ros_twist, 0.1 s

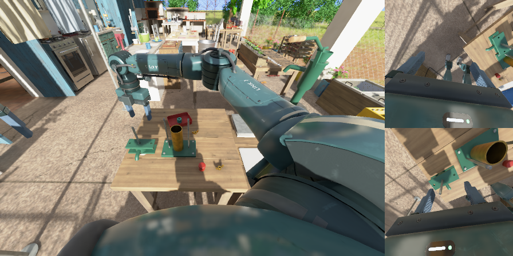R 579 -118 232, -1 1 -100, -77 -63 0, 72. L 541 232 329, 0 0 -100, 0 -100 0, 110. Base. Head -35 43. Camera 97 -47 569, 59 -42 -69, -58 -82 0

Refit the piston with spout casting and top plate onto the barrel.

right_twist: {linear: {x: 0.017, y: 0.122, z: -0.061}, angular: {x: 0.04, y: 0.02, z: 0.29}}
right_gripper: {position: 0.072}
left_twist: {linear: {x: 0.000, y: 0.000, z: 0.000}, angular: {x: 0.00, y: 0.00, z: 0.00}}
left_gripper: {position: 0.110}
cmd_vel: {linear: {x: 0.000, y: 0.000}, angular: {z: 0.00}}
head: {pan: 0.00, tilt: 0.00}
